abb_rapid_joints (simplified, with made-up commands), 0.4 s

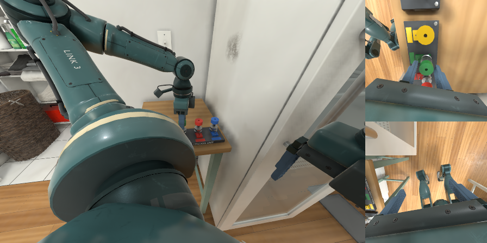R joints 111 5 -77 105 -66 98 -76, 283 56 167, 0 0 -100, 0 -100 0, 110. L joints 31 134 -40 130 120 -67 155, 237 442 82, 0 0 -100, 53 85 0, 42. Torso joints 256. Base. Head 65 36. Camera 67 79 380, 34 73 -59, 90 -43 0
T_ROB_R: MoveAbsJ [110.7,4.7,-77.0,105.0,-66.0,98.0,-75.5], v10, fine, tool0;
T_ROB_R: g_MoveTo 110.0;
T_ROB_L: MoveAbsJ [30.9,134.2,-40.1,129.9,119.8,-67.4,155.2], v10, fine, tool0;
T_ROB_L: g_MoveTo 41.7;
Set_torso [256.1];
Set_base [0.0,0.0,0.0];
Set_head [64.8,36.1];

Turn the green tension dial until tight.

T_ROB_L: MoveAbsJ [31.0,134.2,-40.1,129.9,119.8,-67.4,155.2], v10, fine, tool0;
T_ROB_L: g_MoveTo 35.3;
Set_base [-0.2,0.1,0.0];
Set_head [64.7,36.1];
